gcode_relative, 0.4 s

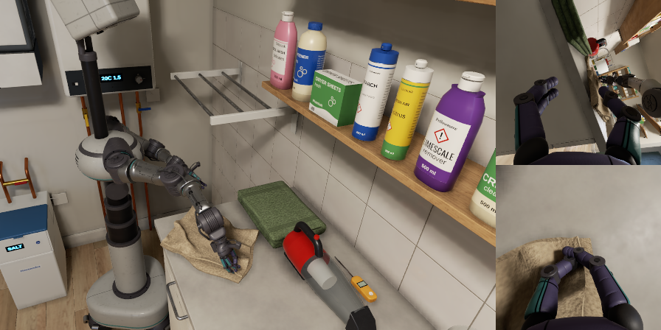R 260 -664 33, 29 -44 -85, -80 -60 3, 0, tips 0 0 95, 8 -11 92, -8 4 98. L 321 -176 23, 38 -92 -8, -43 -25 87, 45, tips 0 29 96, 8 -28 97, -8 -28 97. Camera -66 -1328 843, 40 76 -51, 90 -43 6

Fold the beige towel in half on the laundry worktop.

T1 G91 G1 X-4.4 Y-2.3 Z0.5
T2 G91 G1 X0.0 Y0.0 Z0.0 A0.0 B0.0 C0.0 S45.6
